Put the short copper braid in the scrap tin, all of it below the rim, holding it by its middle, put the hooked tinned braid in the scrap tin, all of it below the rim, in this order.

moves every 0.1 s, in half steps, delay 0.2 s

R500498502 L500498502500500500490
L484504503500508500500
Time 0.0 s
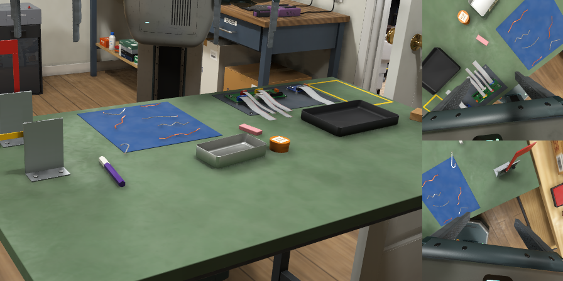C521 R406587622500600500400500501128e354532688 L526589649500600500400500501128e597533694

L460514504500520500485
L434526505500532500500
L418534506500542500486
L412538505500546500500
L412538505500548500487
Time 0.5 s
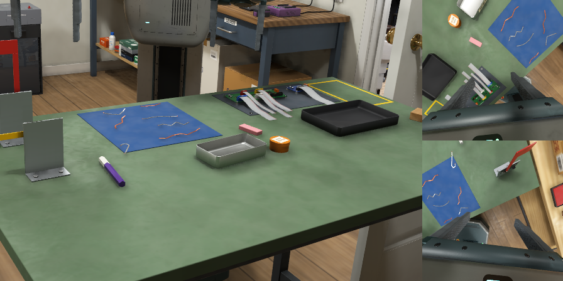C521 R406587622500600500400500501128e354532688 L517592649500600500401500516090e591535689

R500498504 L416538506500548502500e438518455
L420536506498548502486e440516459
L424536506498548502500e444518463
L428536506498548500487
L432536504500548500500
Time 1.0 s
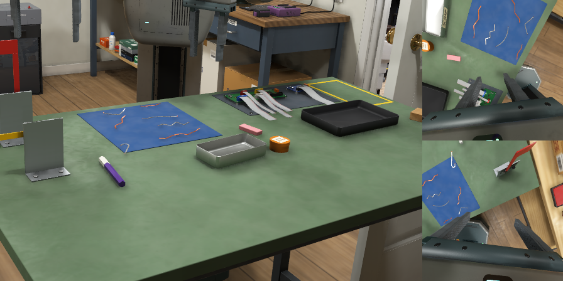C521 R406587622500600500400500501128e354531688 L499600650500600500413500549063e578538680

L434536505500548502491
L434536505500544502500
L432540506500538502490
L422552506500536500500
L408568505500536500491e418536466
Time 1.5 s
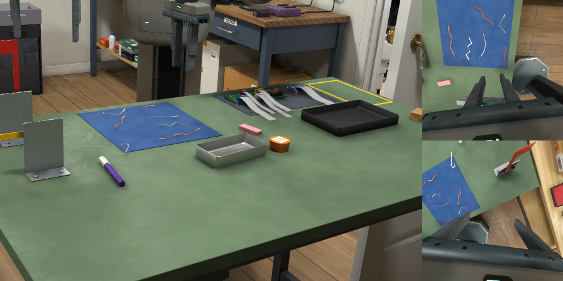C521 R406587622500600500400500501128e354532688 L485608650500600500434500575031e567543673

L410576505500536500500e416542468
L424574506498534502500
L450556505498526502500
L474532503
hold
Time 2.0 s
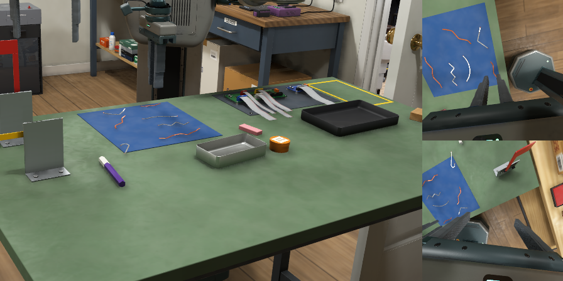C521 R405587622500600500400500501128e354532688 L468623651500600500454500589022e551551667

hold
L502498502
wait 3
L504496504
hold
hold
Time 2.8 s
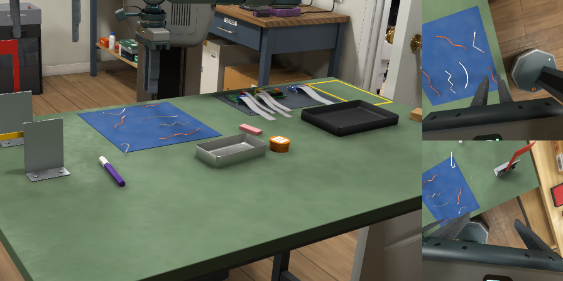C521 R406587622500600500400500501128e354532688 L467625651500600500456500590022e550552667

hold
L502500502
L506514502500496500500
L510532503500492500500
L512546503
L508548502
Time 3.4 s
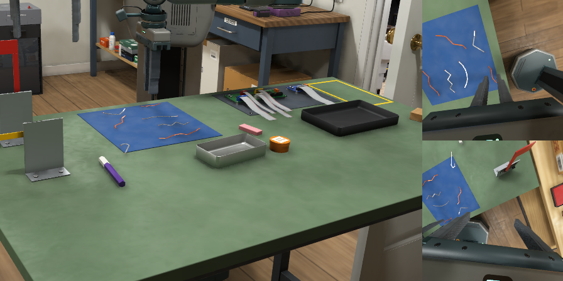C521 R406587622500600500400500501128e354532688 L467626651500600500455500589022e551553667

L506542502500498500500
L502530504
L502516502
L500508502
hold
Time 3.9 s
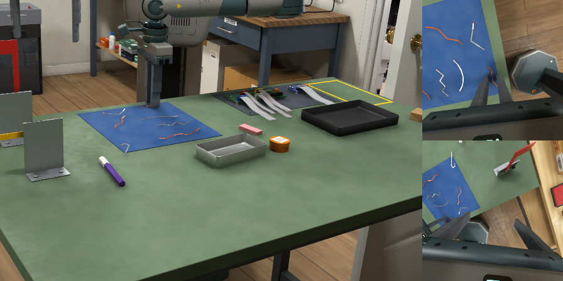C521 R406587622500600500400500501128e354532688 L468635651500600500453500588022e552558666

L502502502500500500478
hold
hold
hold
hold
L500492502
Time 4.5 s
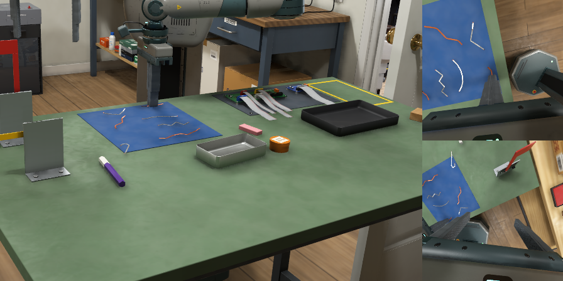C521 R406587622500600500400500501128e354532688 L468635651500600500453500588000e552559666

L500482502
L500464502
L502450502
L502446502
L502452502
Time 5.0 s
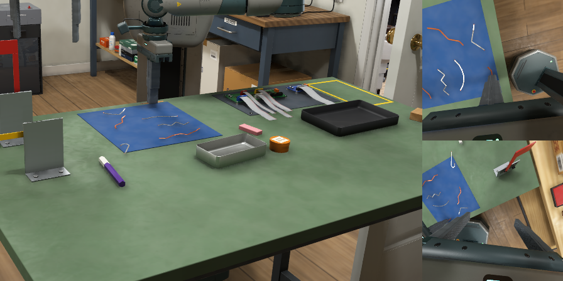C521 R406587622500600500400500501128e354532688 L468630651500600500453500588000e552556666

L502468502e496480502
L502482502
hold
hold
hold
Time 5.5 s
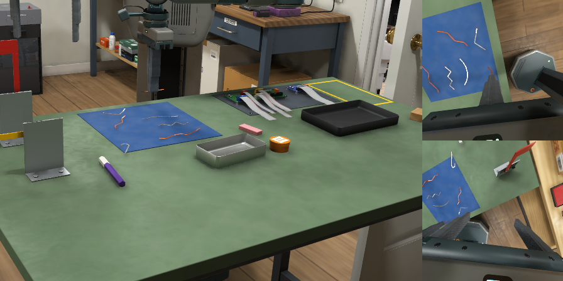C521 R406587622500600500400500501128e354531688 L468624651500600500453500588000e552552667

L517498483500498500500
L534496462498494500500
L558494433498490500500
L575494414498486502500
L585492398498484502500
L592492393496482502500e540506510
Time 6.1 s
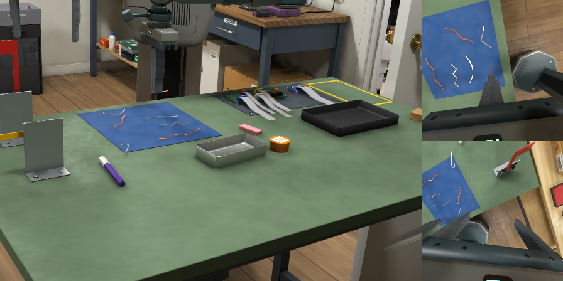C521 R406587622500600500400500501128e354532688 L474624644500600500449500586000e557553668

L592490389496482500500e532504510
L594490389496482500500e524504507
L592490389496482500500e512508503
L594492389496482500500e504508500
L592492389496482500500e490506495
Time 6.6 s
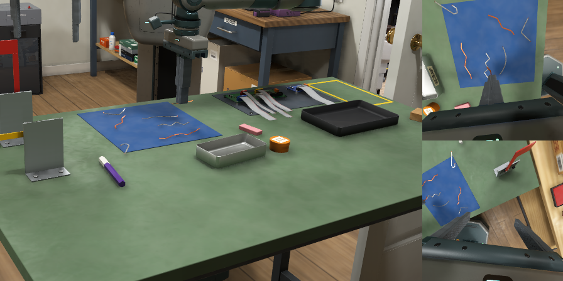C521 R406587622500600500400500501128e354532688 L493622621499600499439501579000e564554670

L592492389496482500500
L592492389496484500500
L592492391494484500500
L588496396494482498500
L577504406494482498500
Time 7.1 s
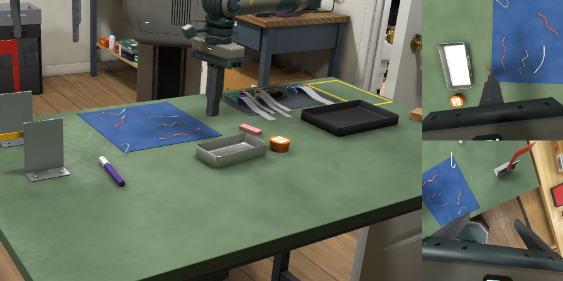C521 R406587622500600500400500501128e354532688 L512621597499600497429501571000e561555669

L558526431
L536548456
L519564479
L508564492
L502546500
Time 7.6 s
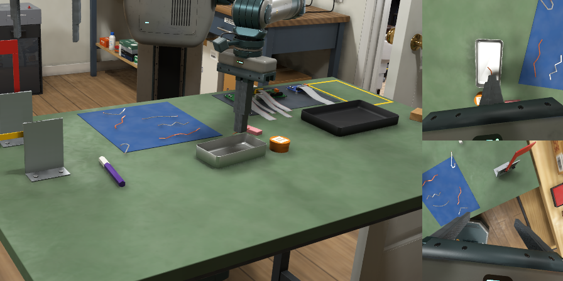C521 R406587622500600500400500501128e354532688 L525626581499600496423502564000e551561666

L500528504
hold
L500504504
hold
hold
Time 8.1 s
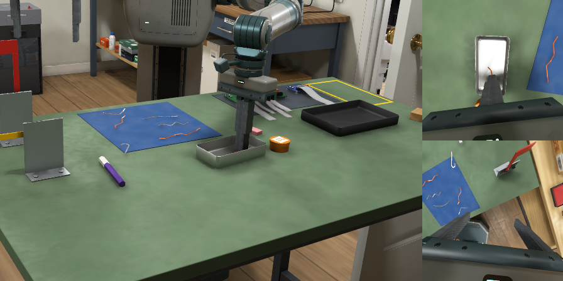C521 R406587622500600500400500501128e354532688 L526634580500600495423503564000e551565666

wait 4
L500498506
hold
hold
hold
L500498504500500500514
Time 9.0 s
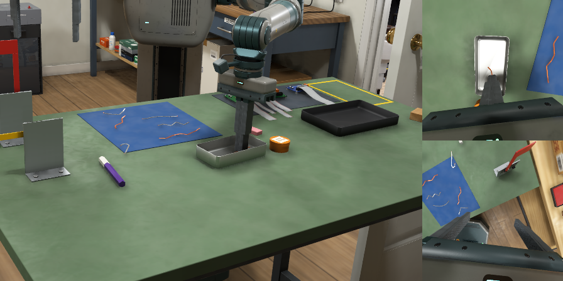C521 R406587622500600500400500501128e354532688 L525634580500600495423503564000e552565666

hold
hold
hold
L502494504
L502472504500498502500e488482499
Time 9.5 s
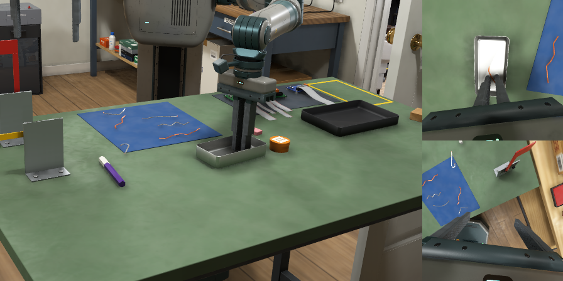C521 R406587622500600500400500501128e354532688 L525634580500600495423503564014e551565666

L498444502498496502500
L486422499494490504500
L470416496490484505500
L446438491486478507500
L423466484483472509503
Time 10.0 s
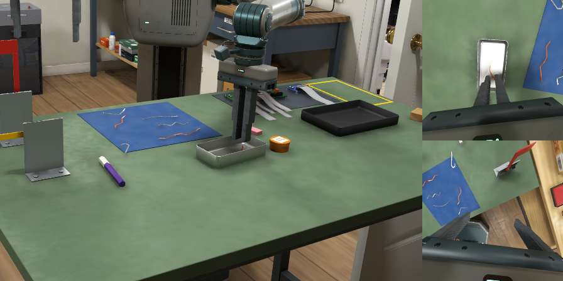C521 R406587622500600500400500501128e354532688 L523624580499600492420504560014e552558666

L397492477482470509500
L375502471479468511500e439508489
L363506471479468511500e421506488
L361506471477468511503
L361506471477468511500
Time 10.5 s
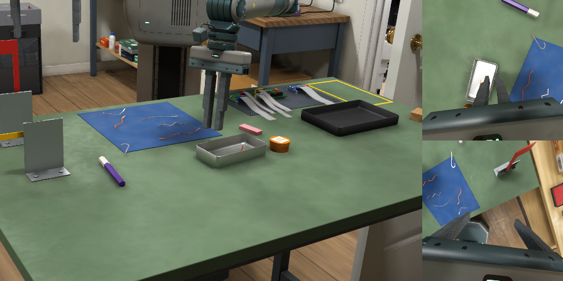C521 R406587622500600500400500501128e354532688 L502620574495598478409505541017e545557665

L363506471477468511500
L363506471479468511500
L365506471479468511500
L381504476482472509500
L405502481484478507503
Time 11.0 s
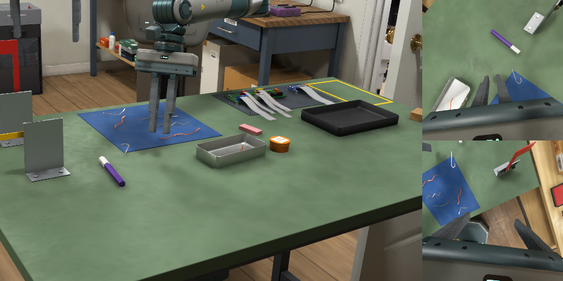C521 R406587622500600500400500501128e354532688 L473622568495593463402502518020e523560664

L442500489
L474500497494494504500
hold
hold
hold
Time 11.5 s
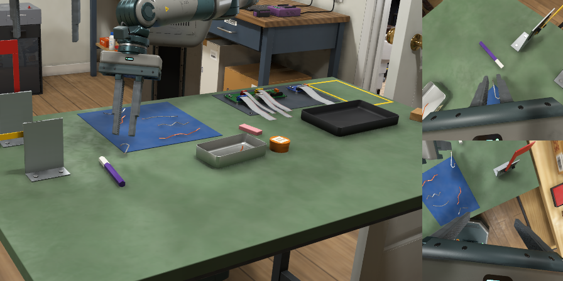C521 R406587622500600500400500501128e354532688 L460623564496590457400500508023e510562666

hold
hold
hold
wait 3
L506496504
hold
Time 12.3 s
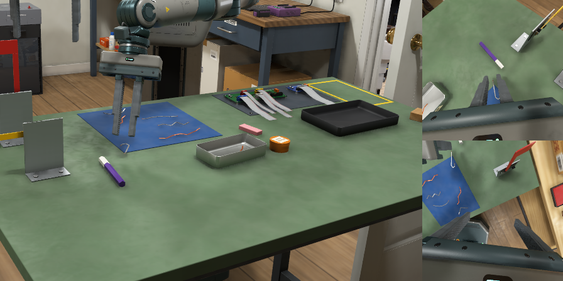C521 R406587622500600500400500501128e354532688 L460623564496590456400500508023e510562666

hold
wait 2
L506516506500496500500
L508534506500492500500e484520501
L510550507e490524501
L508548504e490526501
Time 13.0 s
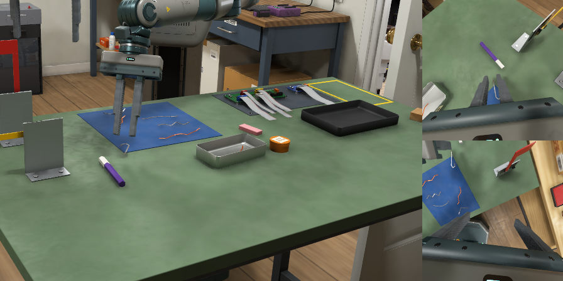C521 R406587622500600500400500501128e354532688 L461624564497590456400500507023e510563666

L506540504
L504528504
L504516506
L502508506
hold
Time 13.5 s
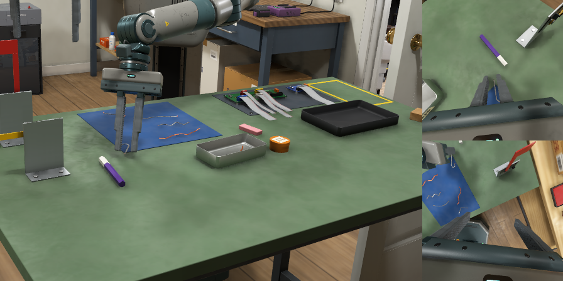C521 R406587622500600500400500501128e354531688 L462633564498590456400500505023e510567665

hold
L502500504500500500477
hold
hold
L502500504
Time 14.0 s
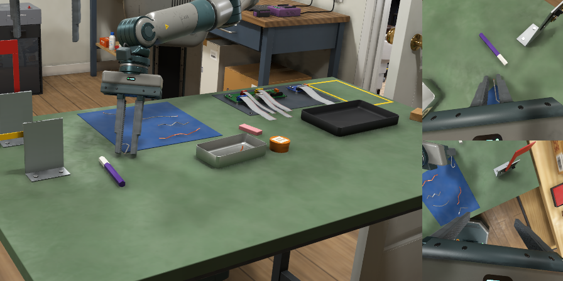C521 R406587622500600500400500501128e354532688 L462634565498590456400500505002e510567666

L502498504
L504490504
L504478504
L504460504
L504448506
L502446506
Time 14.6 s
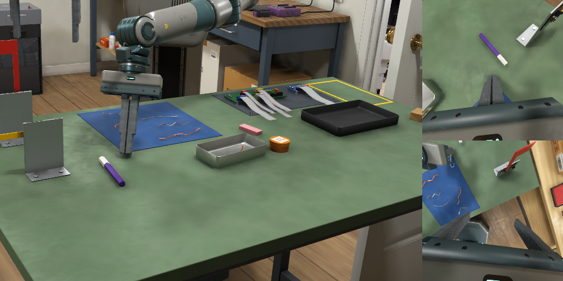C521 R406587622500600500400500501128e354532688 L461632564498590456400500505002e510565665

L502452504
L502466504
hold
hold
hold
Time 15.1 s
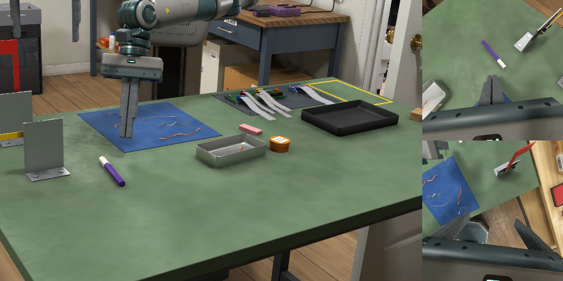C521 R406587622500600500400500501128e354532688 L461623565498590456400500505002e510561666

hold
L524496505500506500500
L546496506500514500500
L578496506500524500500
L600496507500532502500e629496491
L616494506500536502500
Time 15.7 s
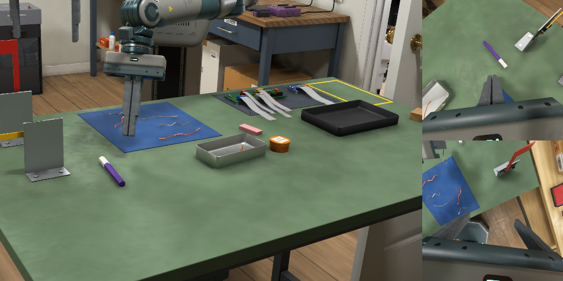C521 R405587622500600500400500501128e354531688 L465623565496590456400500509002e520560664

L620494506500538502500
L620494508500538500500
L620496508500538500500
L620494508500538500500
L616496508502538500500e577516518
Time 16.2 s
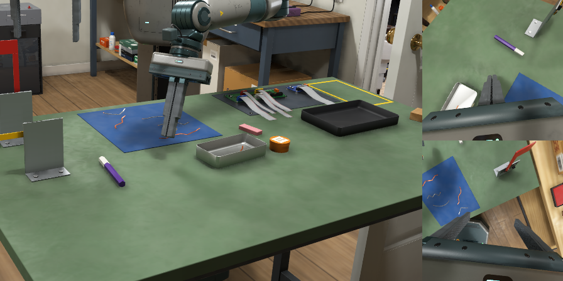C521 R406587622500600500400500501128e354532689 L489622565485590458406500534002e549561665

L602496507502532500500e557512515
L580496506500526500500
L548496505500516500500
L524498503
hold
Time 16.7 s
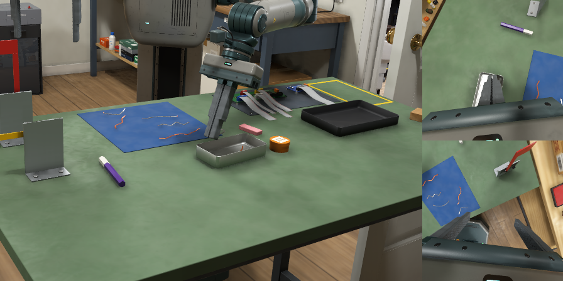C521 R406586622500600500400500501128e354532688 L510622566475590464417500556002e563563669

hold
hold
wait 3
L498498502
hold
hold
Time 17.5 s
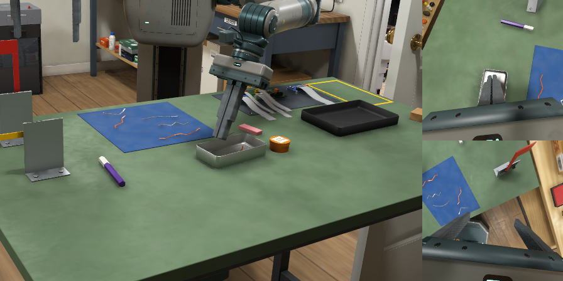C521 R406587622500600500400500501128e354532688 L512622566475590464418500557002e563563669

hold
hold
L500518504
L498538504
L500554504
L500554502
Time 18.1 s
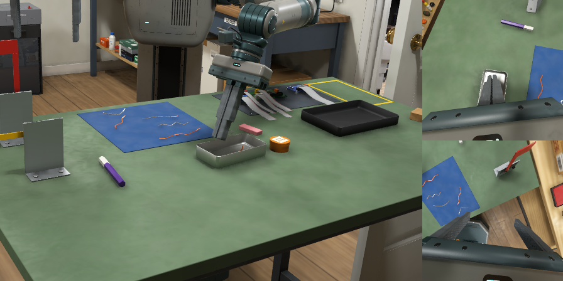C521 R406587622500600500400500501128e354532688 L511623566475590464418500557002e563565669

L500540502
L500524504
L500510504
hold
hold
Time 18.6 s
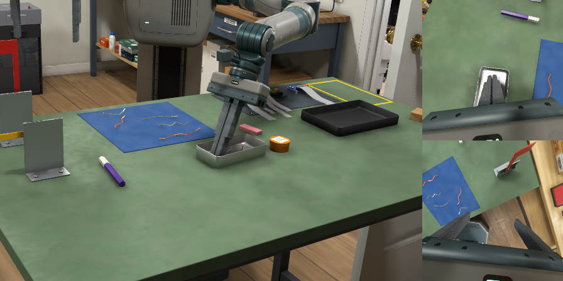C521 R406587622500600500400500501128e354532688 L511632566475590464418500557002e563569669

hold
L502498502500500500512
hold
L500494504
L500476504
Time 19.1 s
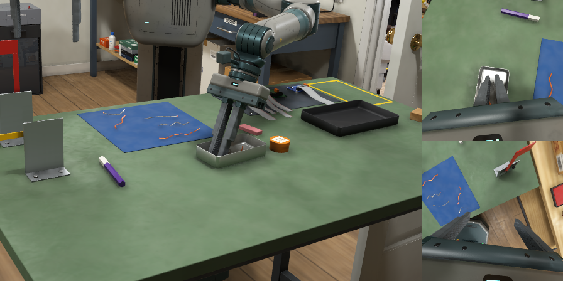C521 R406587622500600500400500501128e354532688 L511633566475590464418500557014e563569669

L500454504500500500515
L502424506e492458498
L501404514500500500522e500448502
L502394532e521442511
L503400552500500500509e541446520
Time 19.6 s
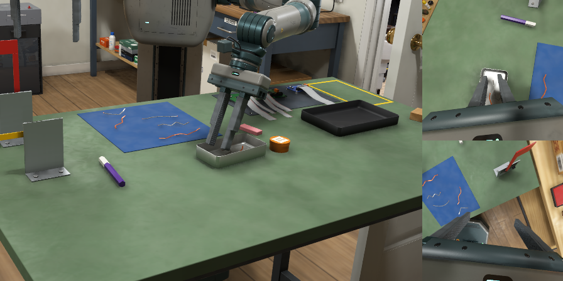C521 R406586622500600500400500501128e354531688 L511623566475590464418500557051e564563669

L505418560
L507440558
L504466540
L501484522
hold
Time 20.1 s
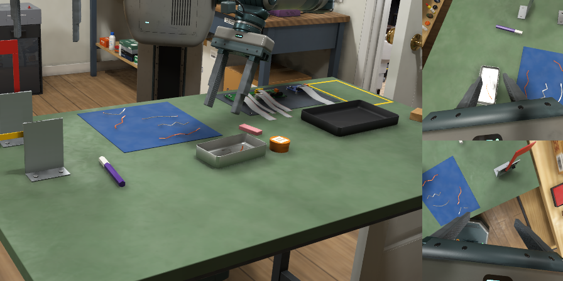C521 R406586622500600500400500501128e354531688 L512607577475590464418500557060e574554674

hold
hold
hold
hold
hold
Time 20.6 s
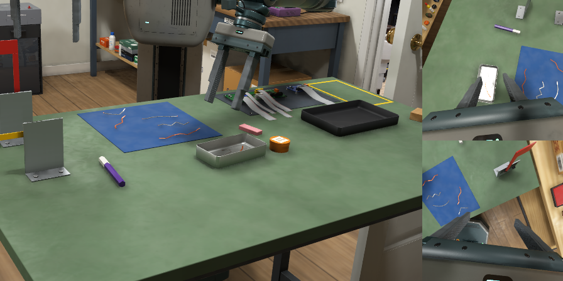C521 R406587622500600500400500501128e354531688 L512606577475590464418500557060e574554674

hold
hold
hold
hold
hold
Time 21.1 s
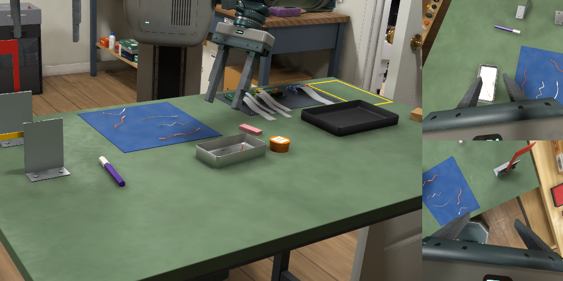C521 R406587622500600500400500501128e354531688 L512606577475590464418500557060e574554674

done
